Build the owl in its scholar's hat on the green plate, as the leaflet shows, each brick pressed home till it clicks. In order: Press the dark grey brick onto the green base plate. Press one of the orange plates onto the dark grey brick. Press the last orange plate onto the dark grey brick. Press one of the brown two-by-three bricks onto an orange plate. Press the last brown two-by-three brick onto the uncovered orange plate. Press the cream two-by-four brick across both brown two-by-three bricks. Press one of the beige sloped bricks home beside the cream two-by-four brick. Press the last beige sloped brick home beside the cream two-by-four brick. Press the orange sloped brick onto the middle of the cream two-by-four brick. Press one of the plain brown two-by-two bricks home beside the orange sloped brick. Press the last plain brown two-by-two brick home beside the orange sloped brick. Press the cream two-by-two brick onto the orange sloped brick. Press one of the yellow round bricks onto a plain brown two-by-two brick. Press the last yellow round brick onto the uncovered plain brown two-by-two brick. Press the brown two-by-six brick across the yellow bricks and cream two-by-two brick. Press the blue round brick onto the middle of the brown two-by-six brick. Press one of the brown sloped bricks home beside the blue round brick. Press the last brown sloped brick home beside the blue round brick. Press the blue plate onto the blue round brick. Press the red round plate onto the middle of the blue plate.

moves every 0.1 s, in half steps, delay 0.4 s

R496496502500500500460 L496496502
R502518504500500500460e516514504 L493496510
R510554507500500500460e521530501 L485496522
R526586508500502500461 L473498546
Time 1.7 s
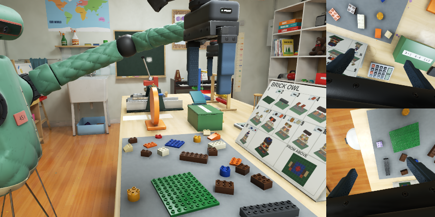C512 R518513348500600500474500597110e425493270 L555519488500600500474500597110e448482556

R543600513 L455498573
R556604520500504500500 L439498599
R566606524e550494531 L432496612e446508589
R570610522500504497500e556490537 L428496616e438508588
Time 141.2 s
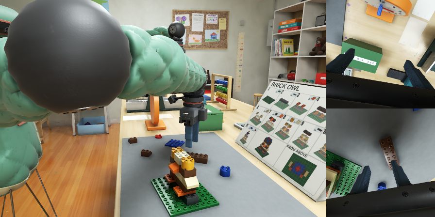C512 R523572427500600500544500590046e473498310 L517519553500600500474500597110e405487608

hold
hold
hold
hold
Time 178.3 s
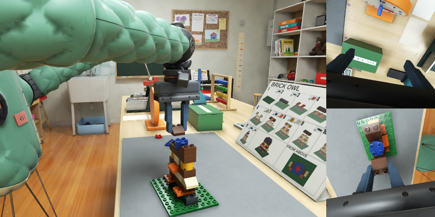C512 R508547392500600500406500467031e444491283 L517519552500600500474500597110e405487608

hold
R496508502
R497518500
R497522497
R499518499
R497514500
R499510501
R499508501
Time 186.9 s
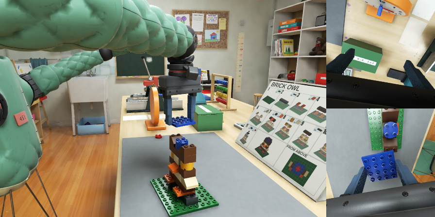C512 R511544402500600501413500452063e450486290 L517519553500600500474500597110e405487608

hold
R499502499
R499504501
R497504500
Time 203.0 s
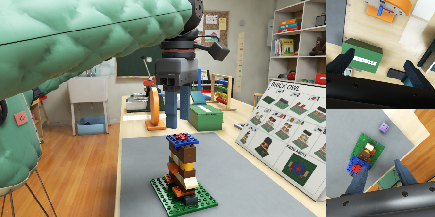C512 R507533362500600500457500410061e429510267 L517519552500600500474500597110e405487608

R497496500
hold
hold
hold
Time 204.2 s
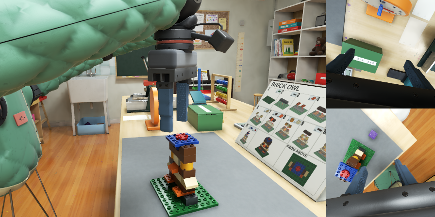C512 R504530348500600500457500410061e422517262 L517519552500600500474500597110e405487608

hold
hold
hold
hold
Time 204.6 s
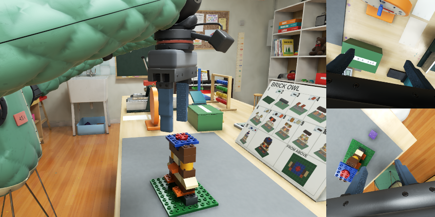C512 R504530348500600500457500410061e422517262 L517519552500600500474500597110e405487608

done
